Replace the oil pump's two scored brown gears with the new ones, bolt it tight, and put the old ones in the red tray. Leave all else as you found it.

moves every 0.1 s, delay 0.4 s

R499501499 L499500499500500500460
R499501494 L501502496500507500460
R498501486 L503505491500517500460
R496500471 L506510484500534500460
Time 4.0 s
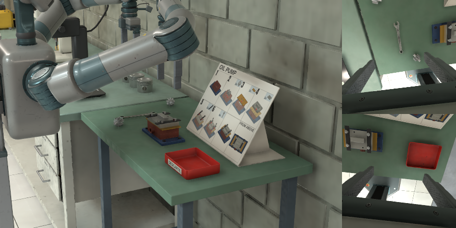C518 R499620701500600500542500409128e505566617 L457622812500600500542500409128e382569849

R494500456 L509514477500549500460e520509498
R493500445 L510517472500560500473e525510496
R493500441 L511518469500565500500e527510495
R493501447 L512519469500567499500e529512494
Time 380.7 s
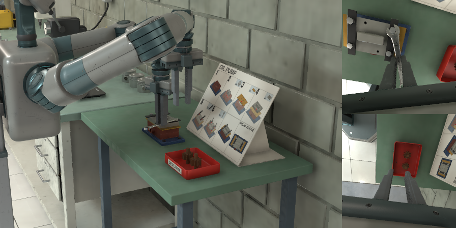C518 R509629672500600500591500542030e489561589 L491667730500600500575500433013e452595805

L494500491
L494500491
L495500492500499500500
L500500493500494500500
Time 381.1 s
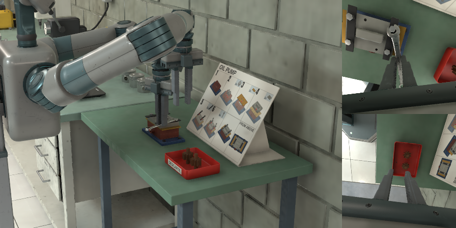C518 R510629672500600500591500542030e489561589 L491667728500600500577500436013e453595803

L506500493500488500500
L515501492500478500500
L521501490500471500500e507497484
L525500491500466499500e508496481
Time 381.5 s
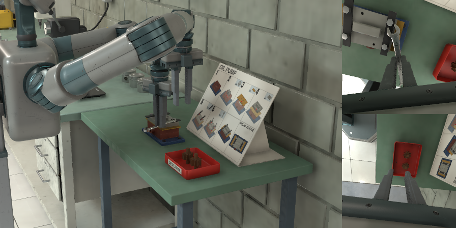C518 R509629672500600500591500542030e489561589 L490667725500600500578500437013e454594801

L526500492500465499500e507495482
L527500496500465499500e506496484
L528500499500465499500
L528500502500464499500
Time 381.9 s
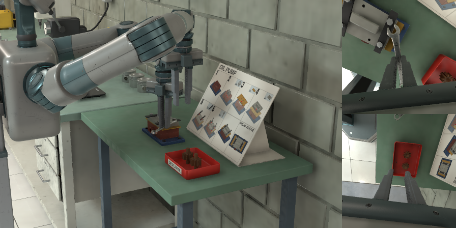C518 R510629672500600500591500542030e489561589 L498667721499600500595501468013e456594796

L527500504500465499500
L522500506500471499500
L517500506500478499500
L509500504500487499500
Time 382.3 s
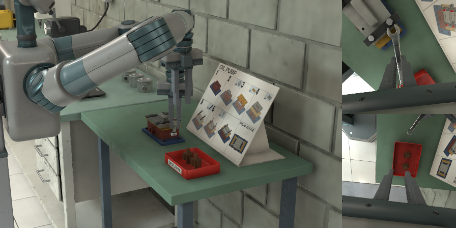C518 R510629672500600500591500542030e489561589 L506667721499600500600501504013e458593790

hold
hold
hold
hold
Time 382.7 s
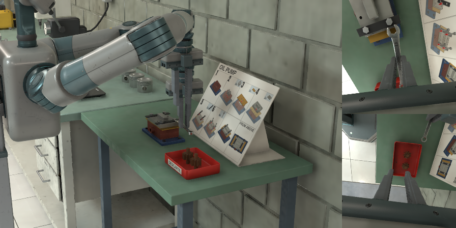C518 R510629672500600500591500542030e489561589 L513667723500600500594500534013e459593788

L498500503
L496501504
L495501506
L494500506
L495500506
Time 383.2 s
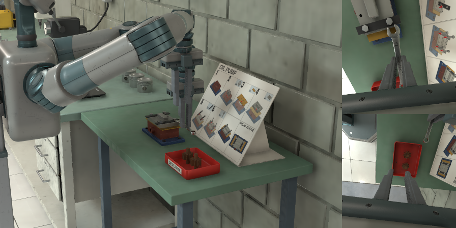C518 R510629672500600500591500542030e489561589 L513667723500600500594500535013e459593788

L494500506
L494500507
L494500507
hold
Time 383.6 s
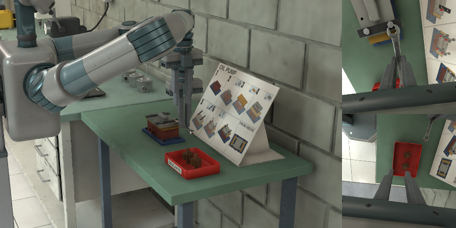C518 R510629672500600500591500542030e489561589 L512667725500600500594500535013e458593790

hold
hold
L496500500500503500500
L493500499500508500500
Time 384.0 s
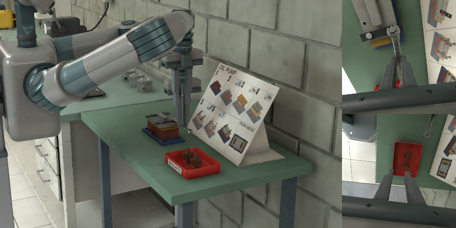C518 R510629672500600500591500542030e489561589 L511667727500600500594500535013e457593793

L489500497500515500500
L486500497500519501500e497498505
L482501497500524501500e498498504
L481501498500526501500
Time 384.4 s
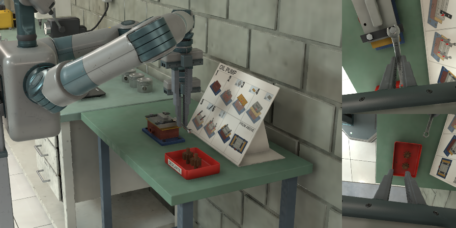C518 R510629672500600500591500542030e489561589 L510667726501600500595499531013e457593793

L480501499500526501500
L480500500500526501500
L479500502500526502500
L479500503500527502500
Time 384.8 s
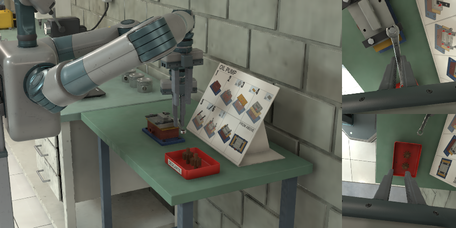C518 R510629672500600500591500542030e489561589 L506667725501600500600499509013e457592795

L479501504500527502500
L479501506500527502500
L479501507500527502500
L479501509501527502500
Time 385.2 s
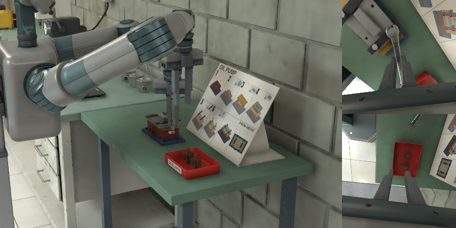C518 R510629672500600500591500542030e489561589 L501667725501600500598499481013e455593798

L479501510501527502500e494501512
L480501511501526502500e494499511
L482501511501523502500
L485501510501518502500
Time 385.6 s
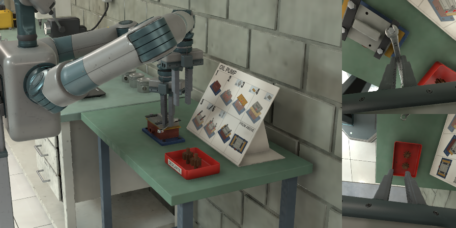C518 R510629671500600500591500542030e489561589 L496667727502600499587498451014e454594801

L488501508502512502500
hold
L492501506
hold
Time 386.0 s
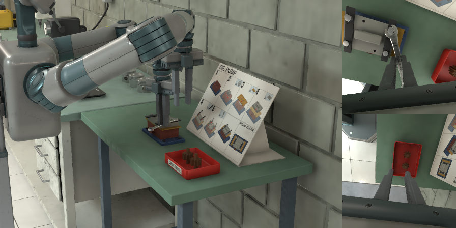C518 R510629671500600500591500542030e489561589 L492667729502600498574497432014e452594805

hold
L494501504502498503500
L497501502502493503500
L499501500502489502500
L501501498501489501500
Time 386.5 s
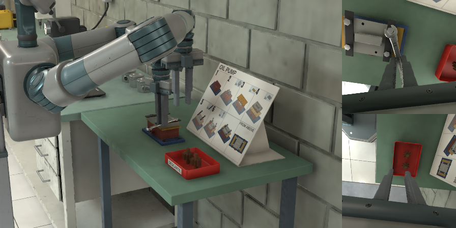C518 R510629671500600500591500542030e489561589 L492667729502600498572497430014e451595806

L501501496
L499501495500495501500
L496500492
L495500491
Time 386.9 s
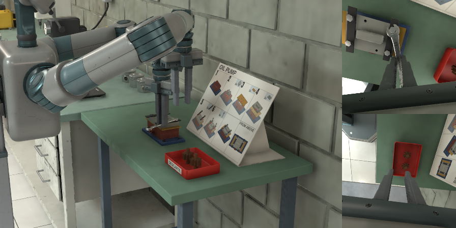C518 R509629672500600500591500542030e489561589 L492667729500600500579499439013e452594804

L494500491
L496500492500498500500
L500500493500494500500
L507500493500487500500
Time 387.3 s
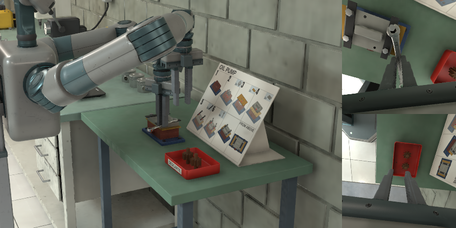C518 R510629672500600500591500542030e489561589 L492667726499600499581500441013e453594802

L515500493500479499500
L521500492500471499500
L525500493500467499500
L527500494500465499500e507495482
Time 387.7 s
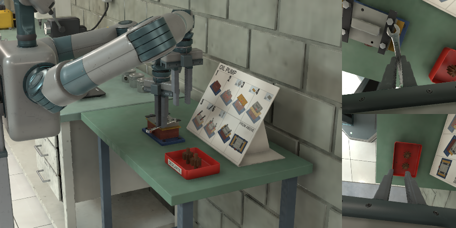C518 R509629672500600500591500542030e489561589 L493667723499600500586501448013e455594799

L528500497500465499500
L528500500500464499500
L528501504500464500500
L527501507500465499500
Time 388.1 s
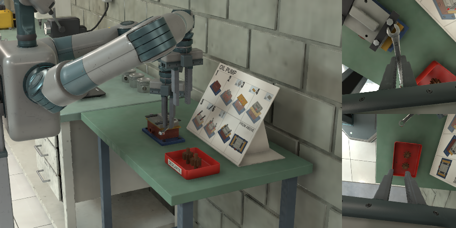C518 R510629672500600500591500542030e489561589 L502667721500600500599500484013e457594794

L522500508500471499500
L516500506500478499500
L508500504500487499500
L503500502
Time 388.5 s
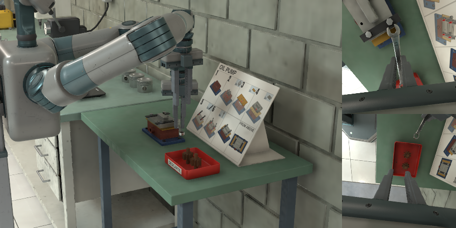C518 R510629672500600500591500542030e489561589 L510667722499600500598501521013e459593789

hold
hold
hold
hold
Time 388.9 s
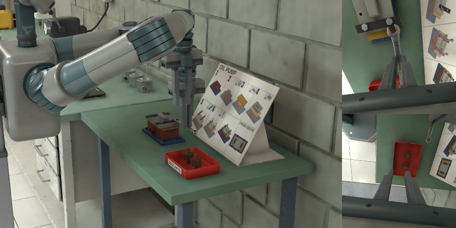C518 R510629672500600500591500542030e489561589 L515667723500600500591500540013e459594788

L498500502
L497500504
L495500506500499501500
L494500506
L494500506
L494501506
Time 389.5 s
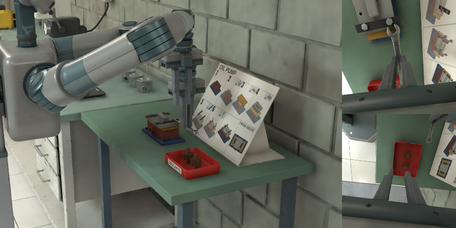C518 R510629672500600500591500542030e489561589 L514667724500600500591500541013e459593788

L494500506
L494500506
hold
hold
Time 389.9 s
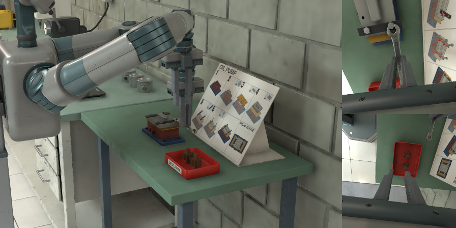C518 R510629672500600500591500542030e489561589 L513667726500600500591500541013e458593790

hold
L496500500500504500500e500496499
L493500499500508500500
L489500497500514500500
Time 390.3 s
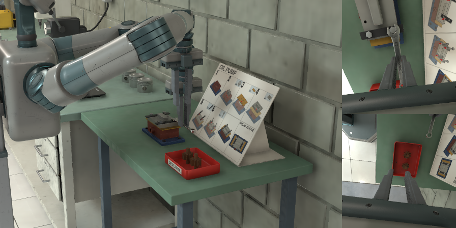C518 R510629672500600500591500542030e489561589 L512667727500600500591500541013e458593792

L487500497500519500500
L483500496500523500500
L478500495500526501500
L474500495500527502500
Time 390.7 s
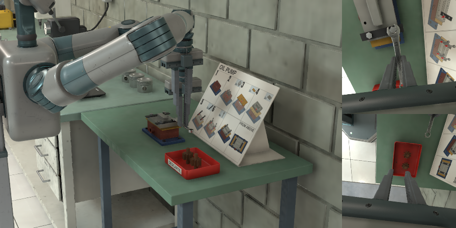C518 R510629672500600500591500542030e489561589 L511667727501600500594500533013e457592793

L474500497500527503500
L474500499500527503500
L473500500500526504500
L473500502500527504500
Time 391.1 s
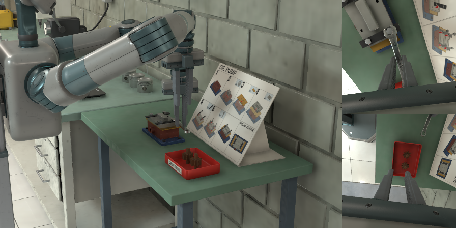C518 R510629672500600500591500542030e489561589 L507667726503600500600497507015e457592795

L473500504501527504500e496502509
L473501506501527504500e496500508
L473501507501527504500
L473501509502526504500
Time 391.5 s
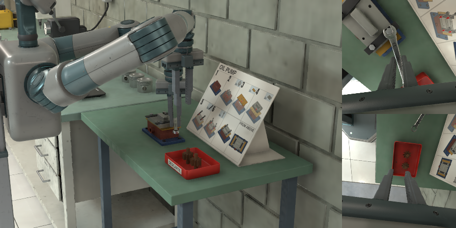C518 R510629671500600500591500542030e489561589 L503667725503600499598497483015e455593798

L474501511502526504500
L476501511502523504500
L479501511502518505500
L482501510503512505500
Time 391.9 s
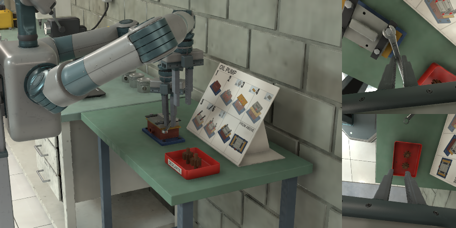C518 R510629671500600500591500542030e489561589 L498667726504600498588496453016e454593801

hold
hold
hold
L489501506503499504500
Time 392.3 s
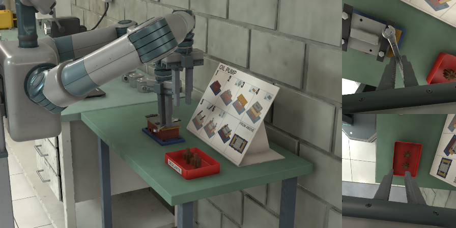C518 R510629671500600500591500542030e489561589 L495667727503600498580496440016e452594804

L491501505503495504500
L494501503502490504500
L497501501502487504500
L500501501502487503500
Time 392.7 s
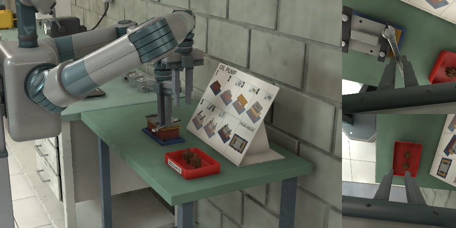C518 R510629671500600500591500542030e489560589 L495667727503600498580496440016e452594804

L502501500502489502500
L501501498501492501500
L500501496
L498501493
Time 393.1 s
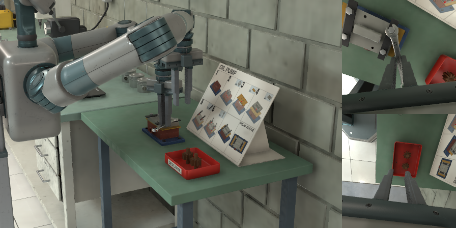C518 R509629672500600500591500542030e489561590 L495667727501600499587499451013e453594802

L496501490
L496500490
L497499491
L497496495
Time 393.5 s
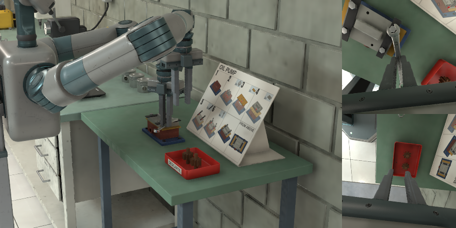C518 R510629672500600500591500542030e489561590 L496667726500600500590500457013e454594800

L498492498
L498485500
L496481503500501500500
L486482510500507500500e492486511
